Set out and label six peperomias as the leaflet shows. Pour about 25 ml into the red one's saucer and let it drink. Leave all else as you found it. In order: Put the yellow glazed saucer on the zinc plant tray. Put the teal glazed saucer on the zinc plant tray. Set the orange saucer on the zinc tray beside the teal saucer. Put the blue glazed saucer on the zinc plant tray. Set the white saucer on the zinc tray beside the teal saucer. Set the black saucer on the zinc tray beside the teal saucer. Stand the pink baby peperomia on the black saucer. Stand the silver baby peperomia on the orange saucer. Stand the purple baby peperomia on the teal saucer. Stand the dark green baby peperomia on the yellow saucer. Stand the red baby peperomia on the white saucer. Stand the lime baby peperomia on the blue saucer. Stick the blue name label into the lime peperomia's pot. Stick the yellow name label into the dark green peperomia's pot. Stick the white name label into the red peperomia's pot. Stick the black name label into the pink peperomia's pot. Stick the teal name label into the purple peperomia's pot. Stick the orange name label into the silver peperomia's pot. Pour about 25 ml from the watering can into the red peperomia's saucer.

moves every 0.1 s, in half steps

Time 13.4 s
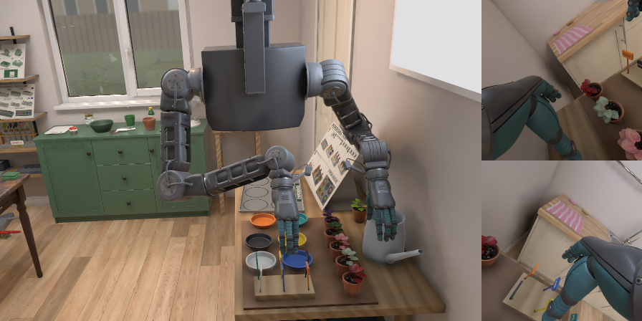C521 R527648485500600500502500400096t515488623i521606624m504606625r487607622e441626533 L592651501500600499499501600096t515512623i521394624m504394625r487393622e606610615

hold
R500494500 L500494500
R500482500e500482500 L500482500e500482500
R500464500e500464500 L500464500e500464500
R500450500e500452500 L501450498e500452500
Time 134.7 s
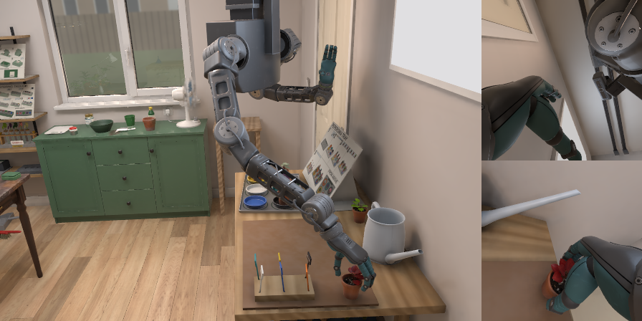C521 R569678478500600500580500440065t515507624i521586625m504588626r487588622e487590543 L586550672479458412473590464096t515512623i521394624m504394625r487393622e519590754

Rt500511500i500488500m500488500r500488500
Rt500511500i500489500m500488500r500489500
Rt500502500i500499500m500501500r500496500
Rt500507499i500500499m500501499
Rt500513498i500498499
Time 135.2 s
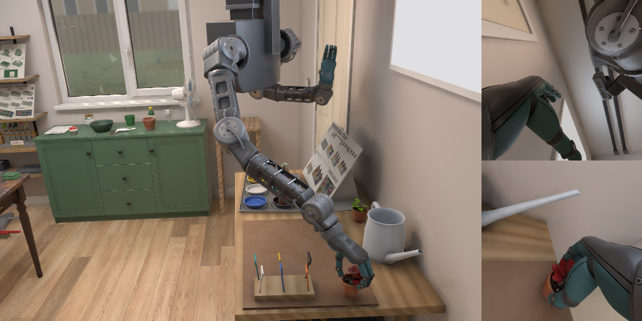C521 R569678478500600500580500440051t516514624i521580625m504582626r487578622e487590543 L585550672479458412473590464096t515512623i521394624m504394625r487393622e519590754

Rt500511499m500498499
Rt500512499i500491500m500493499r500497499
hold
hold
Rt500513498i499493499
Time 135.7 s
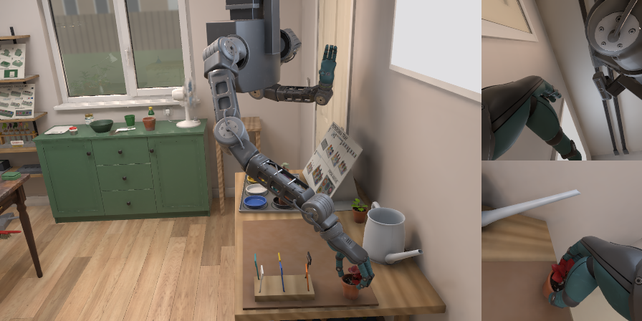C521 R569678478500600500580500440050t516514625i521578626m504580625r487576621e487590543 L586550672479458412473590464096t515512623i521394624m504394625r487393622e519590754

hold
R500498500
R500482500
R497462507
R487458534
R474466569
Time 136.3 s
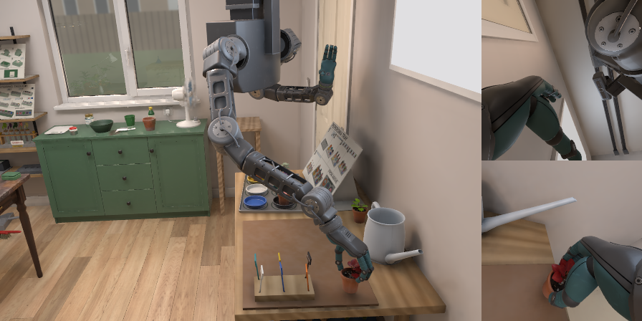C521 R568672480500600500580500440050t516515624i521578625m504580625r487576621e480589542 L586550672479458412473590464096t515512623i521394624m504394625r487393622e519590754

R467482598
R466490607500502500500
R465494611
R465496611
R463496609
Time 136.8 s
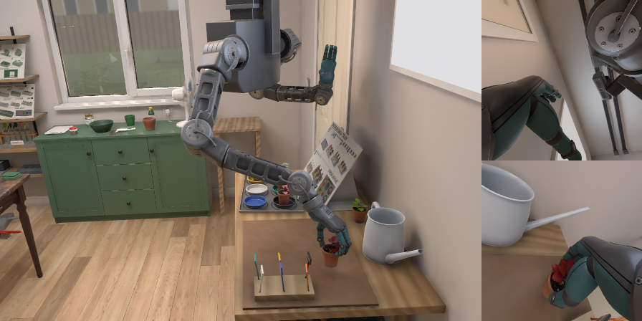C521 R559669507500600500579500439050t516515624i521578625m504580625r487576621e458591549 L585550672479458412473590464096t515512623i521394624m504394625r487393622e519590754

R465496609e438502532
R465496609500500500500e443502533
R465496609500502500500e447504539
R465496611
R463496611
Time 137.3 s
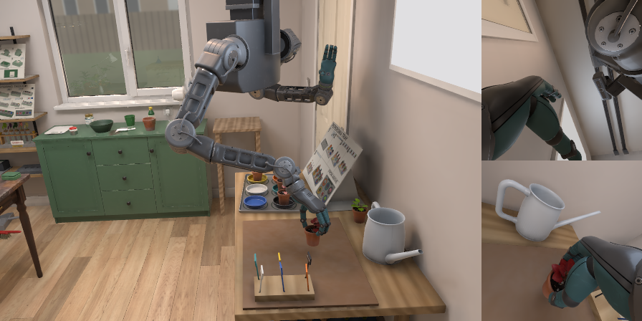C521 R550668535500600499579499438050t516515624i521578625m504580625r487576621e444593558 L585550672479458412473590464096t515512623i521394624m504394625r487393622e519590754

R463496609
R463496609
R463496609
R463496609500502500500t499514498m501495499r500499500
R463498609e467502560
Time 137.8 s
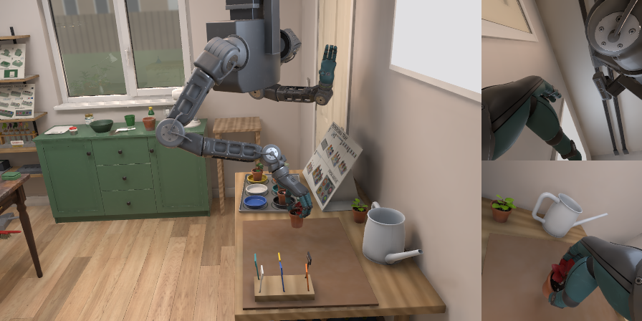C521 R541667562501600499578499438050t516515624i521578625m504580625r487576621e433594573 L585550672479458412473590464096t515512623i521394624m504394625r487393622e519590754

R465498611
R465496609500500502500
R463496609502502502500
R463496609
R463496611e472488567
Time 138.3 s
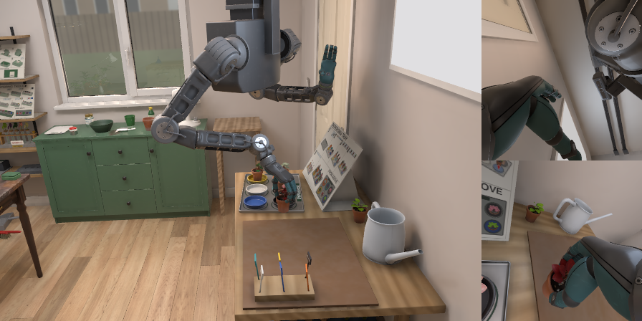C521 R532665590500600500578500437050t515515624i521578625m504580625r487577621e425593591 L585550672479458412473590464096t515512623i521394624m504394625r487393622e519590754

R463496611e476484565
R463496609e478482564
R463496609500502500500e480480566
R463498609e484480563
R463500611e487478561
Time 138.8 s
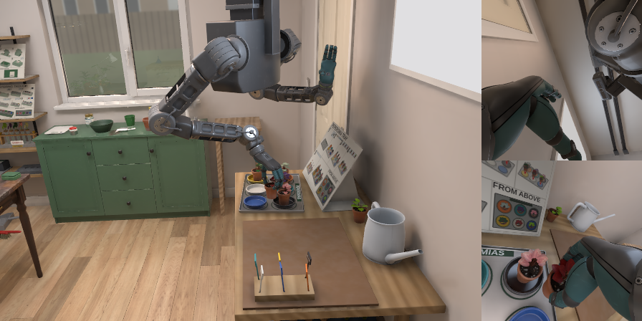C521 R522664618501600500577499436050t515515624i521578625m504580625r487577621e419588607 L586550672479458412473590464096t515512623i521394624m504394625r487393622e519590754

R463504609e491480556
R463506609e498486549
R462508607e506500527
R464510605500502502500e512506522
R468510594
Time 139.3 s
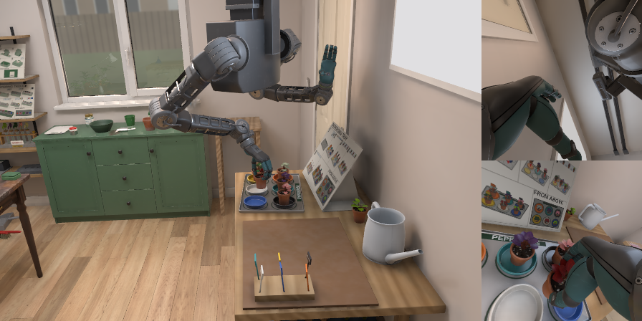C521 R513666646500600499577499436050t515515624i521578625m504580625r487577621e419586617 L585550672479458412473590464096t515512623i521394624m504394625r487393622e519590754

R475508575
R482504551
R492502524
R497500509502500500500
hold
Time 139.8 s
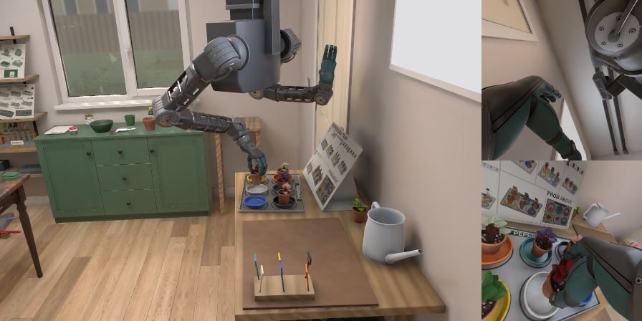C521 R509667658500600500576500435050t515515624i521578625m504580625r487577621e421586623 L586550672479458412473590464096t515512623i521394624m504394625r487393622e519590754

hold
R500512500
R500526498
R500538498
R500540498
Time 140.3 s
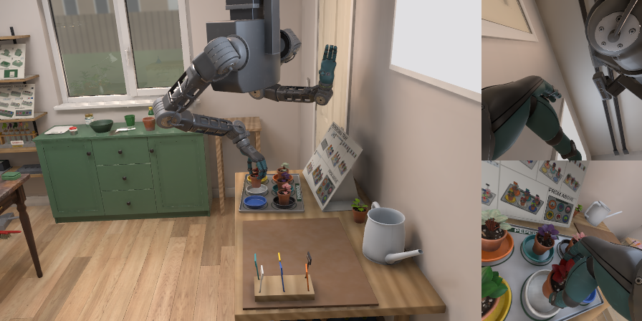C521 R509671657500600500576500435050t515515624i521578625m504580625r487577621e422587622 L585550672479458412473590464096t515512623i521394624m504394625r487393622e519590754

R500532500
R500522500t501510499i500495500m500496500
Rt500503500i500498500m500499500r500499500
R500504500t500499500i500501500m500501500r500501500
R500500500t500497500i500503500m500503500r500504500
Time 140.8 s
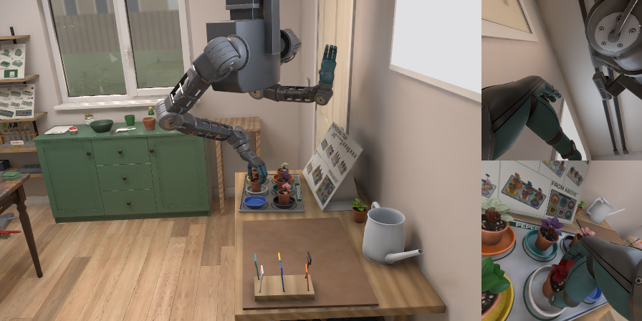C521 R509677657500600500576500435051t515513625i521579626m504581626r487577621e424589623 L586550672479458412473590464096t515512623i521394624m504394625r487393622e519590754

Rt500495500i500505500m500505500r500506500
Rt500483500i500517500m500516500r500519500
Rt500485500i500515500m500513500
Rt500490499r500512500
hold
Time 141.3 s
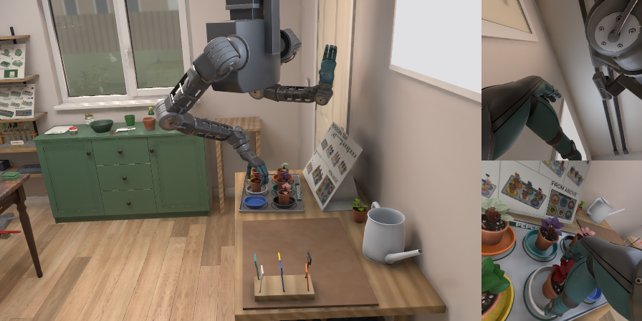C521 R509677657500600500576500435083t515498625i521595626m504596626r487596622e424589622 L586550672479458412473590464096t515512623i521394624m504394625r487393622e519590754

hold
hold
hold
R500480500
R502456500t500499501i500501500m500501500r500501500
R507428495500494500500
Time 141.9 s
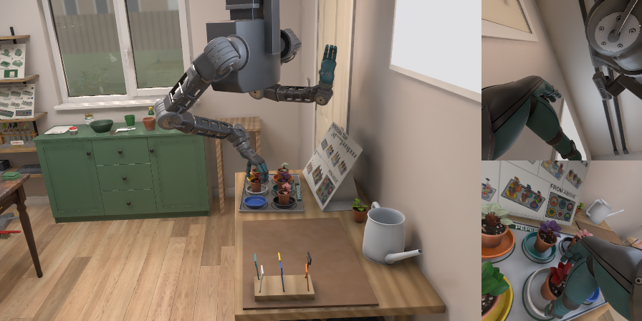C521 R509672657500600500576500435084t515497624i521596626m504596626r487597622e422588623 L586550672479458412473590464096t515512623i521394624m504394625r487393622e519590754

R520414485498486500500e481490471
R545420467498470500500e497514440
R571436448500456500500e511530427
R585450436500446500500e521536426
R587456434500444500500e532542422
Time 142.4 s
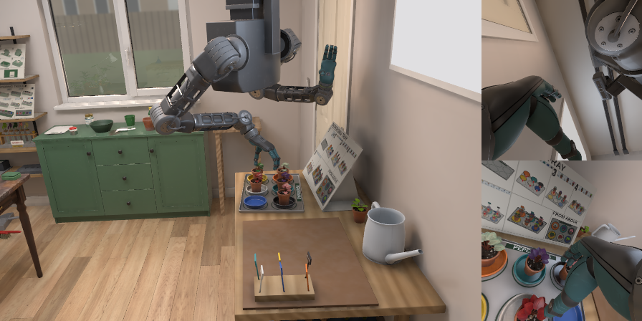C521 R521655648500600500591500459085t515497625i521597626m504597626r487597622e422591609 L585550672479458412473590464096t515512623i521394624m504394625r487393622e519590754

R587456436500442498500e549548413
R589456433500442498500e564550405
R587458434500442500500e579546398
R589458435500442500500e595540394
R587458438500442500500e604528390
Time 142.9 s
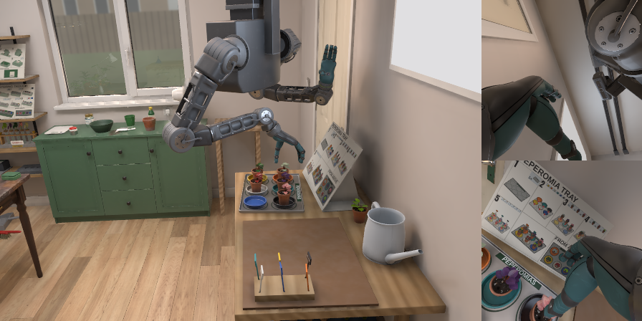C521 R544644631500600499600500509085t515497625i521597626m504597626r487597622e440602585 L585550672479458412473590464096t515512623i521394624m504394625r487393622e518590754

R585458436500442500500
R585456434502442502500
R587456436502444502500
R589458435502444502500
R587458438500442500500
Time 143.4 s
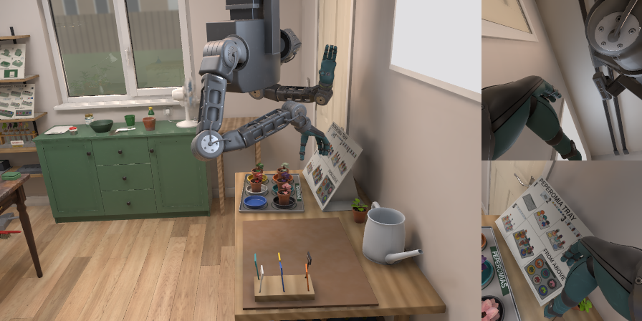C521 R566634614500600499583500556085t515497625i521597626m504597626r487597622e468602560 L585550672479458412473589464096t515512623i521394624m504394625r487393622e518590754

R587456436500442500500
R587456436502442500500e609470460
R587456436502442500500e611468474
R587462438502442500500
R585484438500444500500
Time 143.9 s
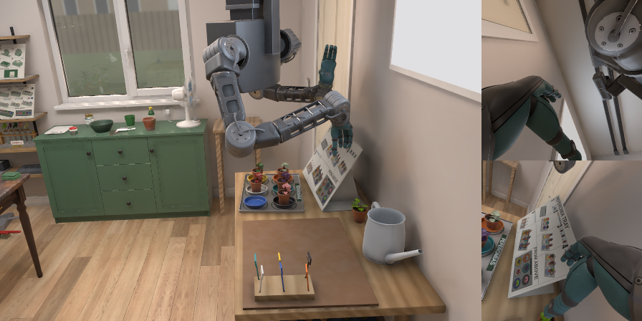C521 R588623598500600500544500590085t515497625i521597626m504597626r487597622e497594549 L585550672479458412473589464096t515512623i521394624m504394625r487393622e518590754

R580516441500448500500
R562558454500460500500
R542590469500472500500
R523612482498484500500
R516616487498490498500
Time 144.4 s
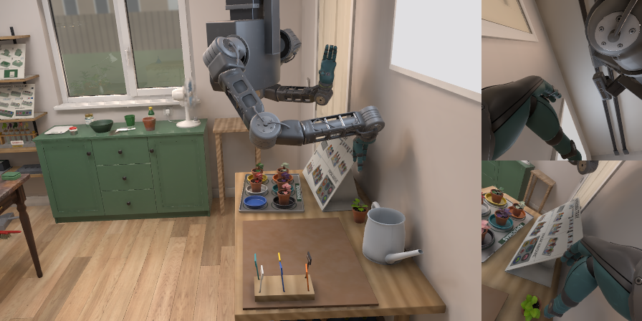C521 R602638587500600500514500599085t515497625i521597626m504597626r487597622e514590554 L585550672479458412473589464096t515512623i521394624m504394625r487393622e518590754

R511612490498494498500
R507602493500496498500
R505580495500496500500
R504556497
R502528500
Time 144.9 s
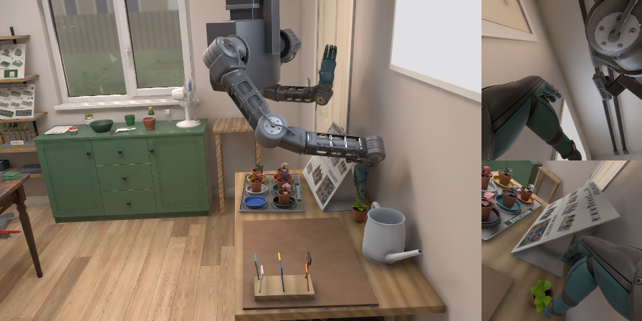C521 R604661586500600500509500600085t515497625i521597626m504597626r487597622e520592562 L585550672479458412473590464096t515512623i521394624m504394625r487393622e519590754

hold
hold
hold
R498518490
R495538483
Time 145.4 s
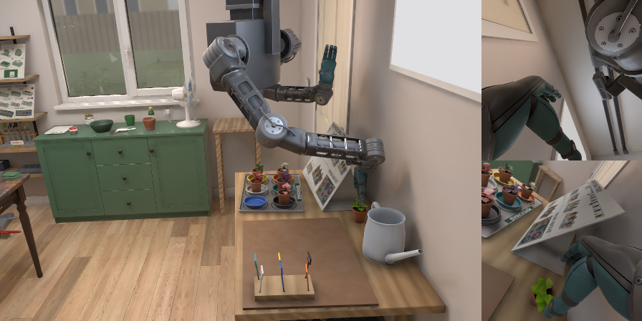C521 R604663585500600500509500600085t515497625i521597626m504597626r487597622e520592562 L586550672479458412473590464096t515512623i521394624m504394625r487393622e519590754

R496560486
R499568496
R500566502
R502552500
R502528500
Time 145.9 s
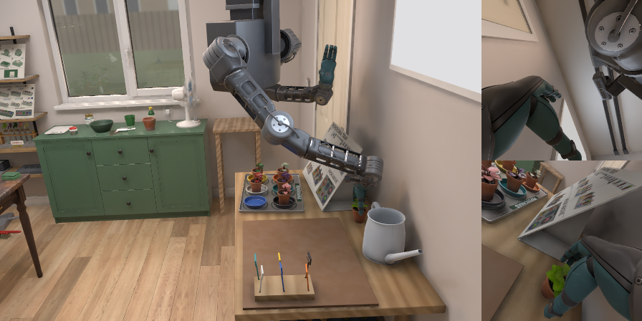C521 R603679583500600500509500600085t515497625i521597626m504597626r487597622e526592569 L585550672479458412473590464096t515512623i521394624m504394625r487393622e519590754

R500510500
hold
Rt500504500i500495500m500495500r500494500
Rt500510500i500489500m500488500r500488500
Ri500489500r500488500
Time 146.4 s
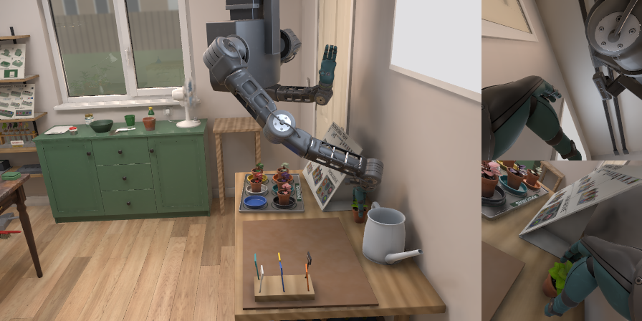C521 R603680583500600500509500600076t515501625i521592626m504592626r487592622e527592570 L586550672479458412473590464096t515512623i521394624m504394625r487393622e519590754

Rt500509500i500490500m500488500r500488500
Rt500509500i500489500m500488500r500488500
Rt500509500i500489500m500495500r500490500
Rt500498500i500501500m500500499r500497500
Rt500501499i500502499m500501499
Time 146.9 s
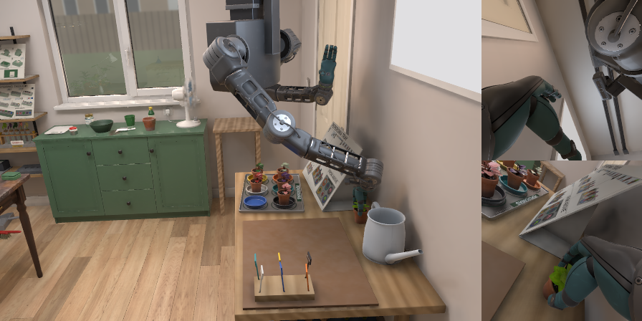C521 R603680583500600500509500600052t515511625i521577626m504581626r487576622e527592570 L585550672479458412473590464096t515512623i521394624m504394625r487393622e519590754

Rt500506499i500500499m500499499
Rt500510499i500496499m500497499
Rt500512499i500492500m500493500r500496500
Rt500511499i500492499m500491499r500494500
Rm500490499
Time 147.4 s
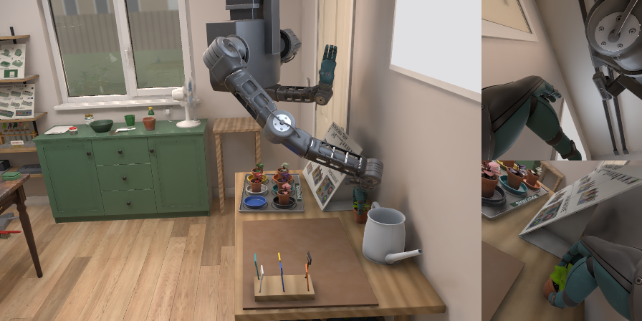C521 R603680583500600500509500600048t516514624i521575625m504580625r487575622e527592570 L585550672479458412473590464096t515512623i521394624m504394625r487393622e519590754

Rt500512499r501498499
Ri499495500r501498499
hold
Rm501492499r500499500
R500496500
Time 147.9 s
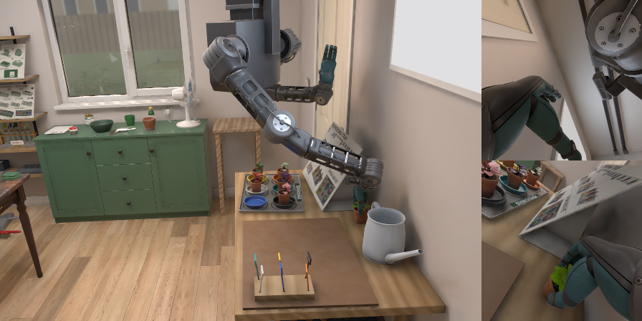C521 R603680583500600500509500600048t516514624i521574625m503578625r487574621e527592570 L586550672479458412473590464096t515512623i521394624m504394625r487393622e519590754

R500480500
R492462501500494500500
R462458502500476498500
R428466507500456500500
R403482511500442500500t498513498e441510459
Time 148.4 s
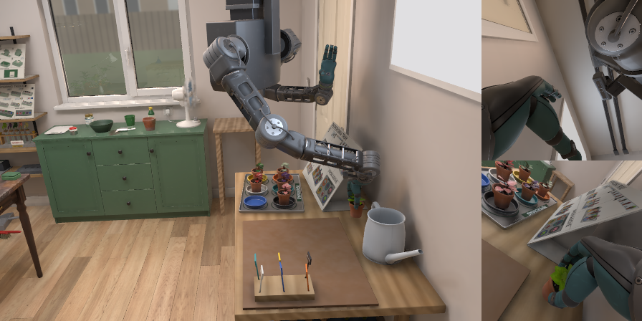C521 R596672584500600500494500600047t516514624i521574625m504578626r487574622e518594564 L585550672479458412473590464096t515512623i521394624m504394625r487393622e519590754

R399490514500438500500
R395494515500436500500
R396496519500434502500
R399496524500434502500
R401494528500436502500
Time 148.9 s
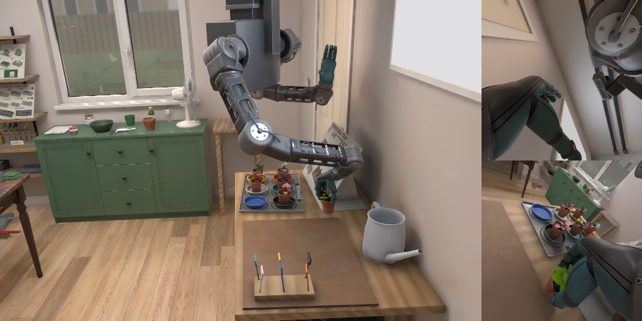C521 R570670588501600500442501581047t515514624i521574625m504579626r487574622e505596556 L586550672479458412473590464096t515512623i521394624m504394625r487393622e519590754

R401494530500436500500
R404496533500436500500
R405496537498436502500
R405496541498436502500
R408494543500436502500
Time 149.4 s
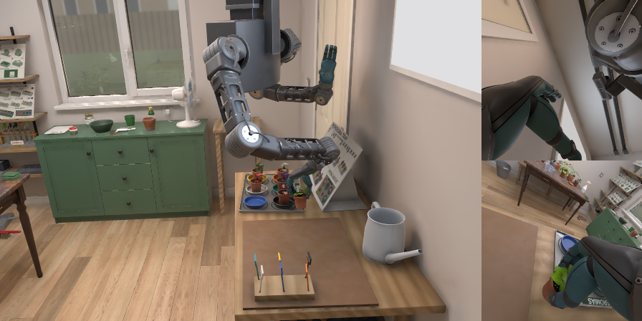C521 R545669597501600499407501537047t515514624i521574625m504579626r487574622e496596552 L586550672479458412473590464096t515512623i521394624m504394625r487393622e519590754

R410494547500436502500e491498493
R413494552500436500500e509490491
R414494556500436500500e527486492
R414494558500436502500e548482496
R417494562500436502500e558488511
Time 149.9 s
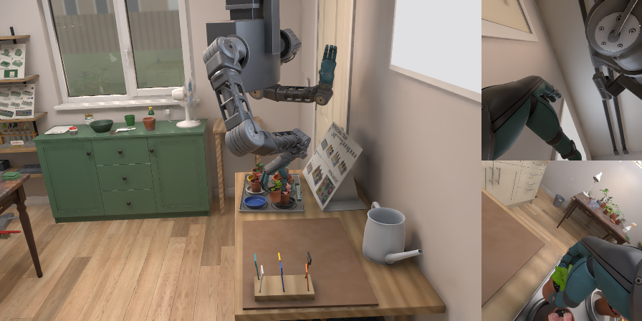C521 R523668611501600500402501481047t515514624i521574625m504579626r487574622e499593550 L585550672479458412473590464096t515512623i521394624m504394625r487393622e519590754

R421494561500440500500e567494526
R424496559500444502500t500513499m500491498e555508538
R442496546500456502500e535514539
R459496533500470502500
R478498516500484500500
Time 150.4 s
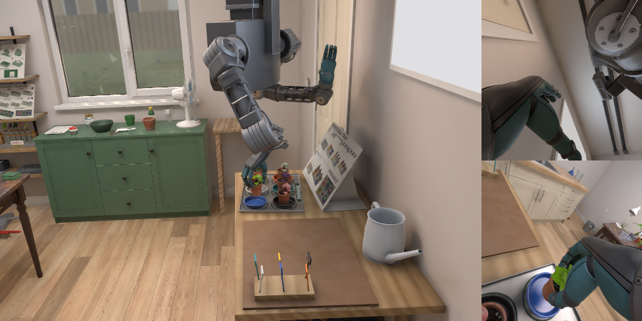C521 R506667623500600500419500441047t515514624i521574625m503579626r487574622e510595558 L585550672479458412473590464096t515512623i521394624m504394625r487393622e519590754

R493500505
hold
hold
R499514496
R501528492
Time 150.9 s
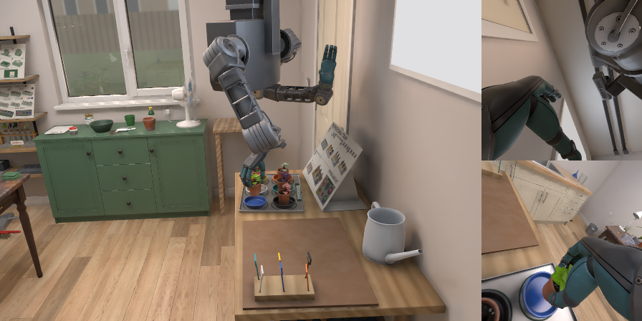C521 R506667624501600500421501439047t515514624i521574625m503579626r487574622e510595558 L586550672479458412473590464096t515512623i521394624m504394625r487393622e519590754

R500542490
R501544494
R500538498
R500526500t500509499i500497499m501493498r500500501
Rt500503500i500499500m500498500r500500501
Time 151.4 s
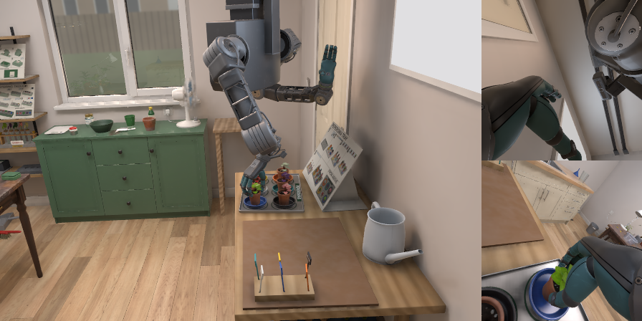C521 R506677622501600500421500439047t515514624i521574625m503578626r487574622e509597560 L586550672479458412473590464096t515512623i521394624m504394625r487393622e519590754

R500504500t500499500i500501500m500501500r500501500
Rt500497500i500504500m500504500r500503499
Rt499495500i500506500m500506500r500505499
Rt499484499i500519500m500516499r500517500
Rt499483499i500519500r500518500
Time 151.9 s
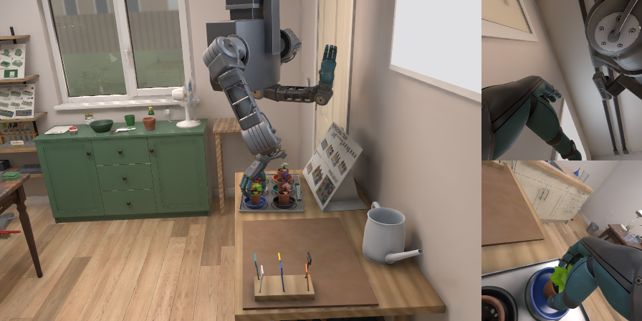C521 R506678622501600500421500439062t515507625i521582626m503586626r487581622e509597560 L586550672479458412473590464096t515512623i521394624m504394625r487393622e519590754

Rt500489500i500514500r500515500
Rt500498500
hold
hold
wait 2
R500482500
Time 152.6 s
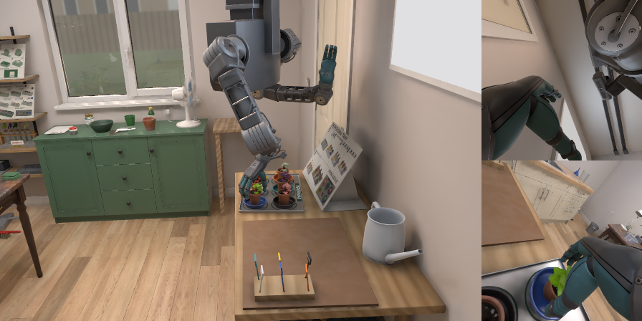C521 R506677622501600500421501439083t515498624i521596626m503596625r487596622e509597560 L586550672479458412473590464096t515512623i521394624m504394625r487393622e519590754

R500460500m501500500
R500436500
R500424500e519478481
R500432500e532472485
R500450500e527478492
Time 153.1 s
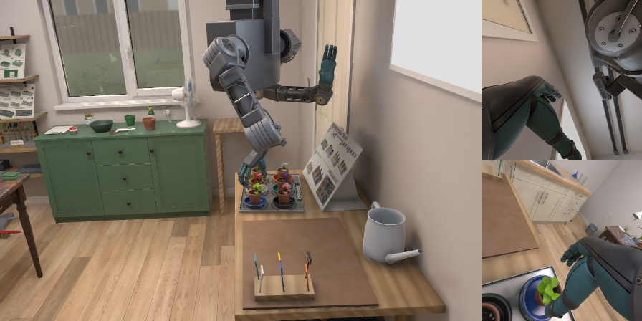C521 R506663622501600500421501439083t515498624i521596626m504596625r487596622e513592556 L586550672479458412473590464096t515512623i521394624m504394625r487393622e519590754

R500474500
hold
hold
hold
hold
B502499495
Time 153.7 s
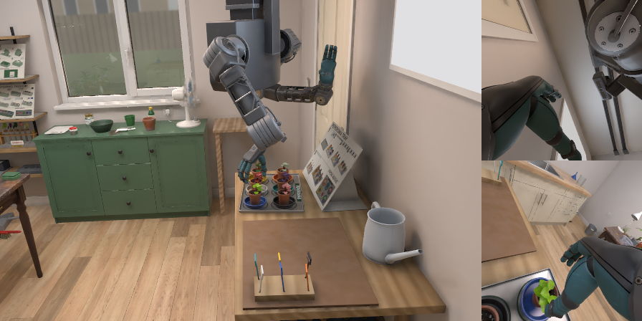C521 R506659622501600500421501439083t515498624i521596626m504596625r487596622e514591556 L585550672479458412473590464096t515512623i521394624m504394625r487393622e519590754

B503496487
B505492478
B507489468
B510487459
B513484450
